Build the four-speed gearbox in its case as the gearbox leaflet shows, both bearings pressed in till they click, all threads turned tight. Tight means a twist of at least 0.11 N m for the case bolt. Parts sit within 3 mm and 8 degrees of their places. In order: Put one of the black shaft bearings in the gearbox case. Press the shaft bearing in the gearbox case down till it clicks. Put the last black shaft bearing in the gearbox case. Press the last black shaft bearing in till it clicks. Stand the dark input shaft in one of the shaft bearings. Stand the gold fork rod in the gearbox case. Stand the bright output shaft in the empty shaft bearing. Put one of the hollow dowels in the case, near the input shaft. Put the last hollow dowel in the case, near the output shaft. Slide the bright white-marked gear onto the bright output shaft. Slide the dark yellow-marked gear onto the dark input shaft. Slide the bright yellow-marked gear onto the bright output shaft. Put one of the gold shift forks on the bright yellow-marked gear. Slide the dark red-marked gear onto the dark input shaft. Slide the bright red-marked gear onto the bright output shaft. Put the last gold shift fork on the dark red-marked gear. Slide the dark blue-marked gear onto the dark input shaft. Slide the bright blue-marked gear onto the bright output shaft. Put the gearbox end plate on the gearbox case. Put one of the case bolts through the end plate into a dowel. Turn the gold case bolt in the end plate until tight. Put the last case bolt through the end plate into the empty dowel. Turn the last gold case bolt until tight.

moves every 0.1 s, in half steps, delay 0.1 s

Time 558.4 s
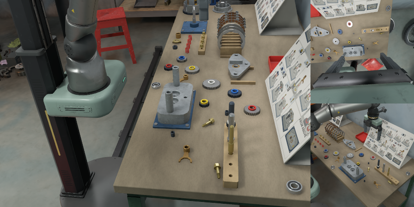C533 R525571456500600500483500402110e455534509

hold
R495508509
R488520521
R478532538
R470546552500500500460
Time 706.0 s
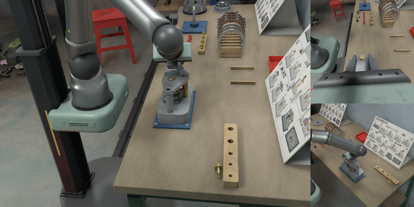C533 R506627503507565576600500491033e440546510

R500496500486486501500
R500498500474476501500
R500500500463464500500
R500500500455456495500
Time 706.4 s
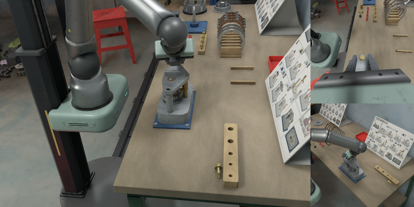C533 R505627503497575566600500505033e440545514

R500500500449452489500
R500502500447450483500
R499502497449448480500
R499500497456452477500
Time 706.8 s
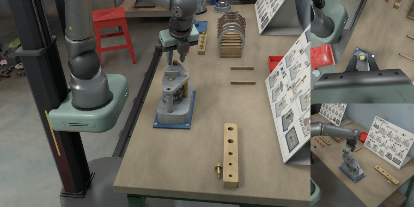C533 R506627503487595529591500541033e435543526

R500500500465462477500
R500500500473472482500
R499502497484482488500
R498502499492490493500
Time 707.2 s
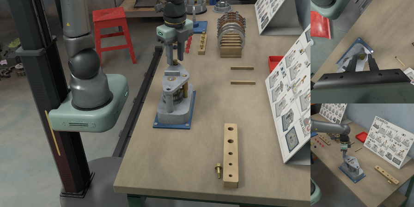C533 R506627503498600502577500564033e427541537

R500500500
R502500501498500499467
R500500500500500500500
hold
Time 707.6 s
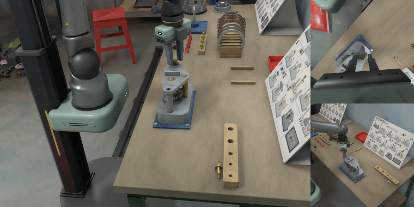C533 R506627503500600500575500567014e426541538

hold
hold
hold
R500500500500538500500
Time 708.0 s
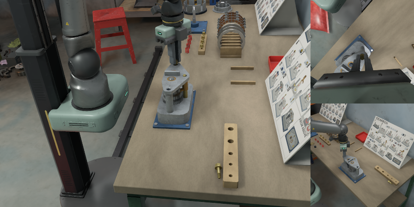C533 R506627503500600500575500567012e426541538

R500500500500580500500
R500500500500598500500
R500500500500604500500
R500500500500608500500
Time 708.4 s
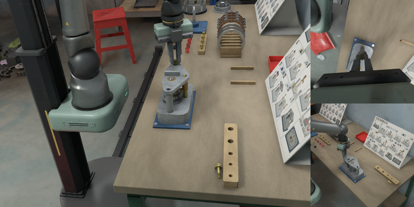C533 R505627503500600500600500503012e427541538

R500500500500610500500
R500500500500610500500
R500500500500608500500e505502507
R500500500500608500500
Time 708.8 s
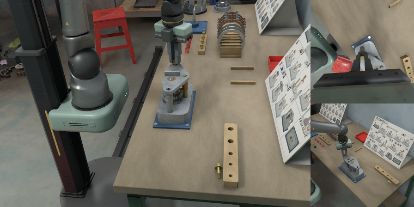C533 R505627503500600500569500428012e427542539

R500500500500610500500
R500500500500610500500
R500500500500608500500
R500500500500608500500
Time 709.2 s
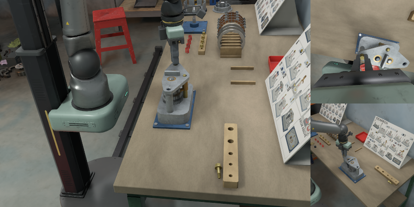C533 R505627503500600500493500400012e427542539

R500500500500610500500
R500500500500610500500
R500500500500610500500
R500500500500608500500
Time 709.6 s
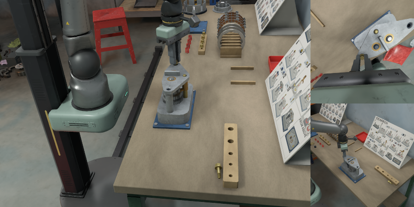C533 R505627503500600500421500439012e427542539

R500500500500608500500e505500507
R500500500500610500500
R500500500500610500500
R500500500500608500500
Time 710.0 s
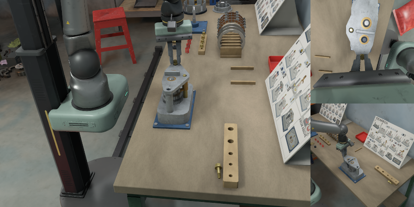C533 R505627503500600500402500518012e428542541

R500500500500608500500
R500500500500608500500
R500500500500606500500
R500500500500594500500e505502507
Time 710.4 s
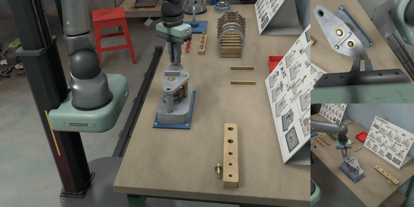C533 R506627503500600500446500584012e428542541

R500500500500576500500
R500500500500544500500
hold
R500500500500502500500
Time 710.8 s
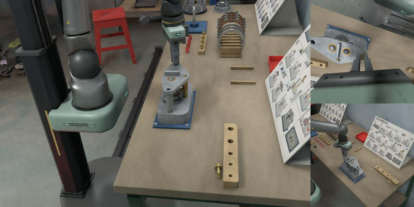C533 R506627503500600500480500598012e429542542

hold
R500500500500500500510
hold
hold
hold
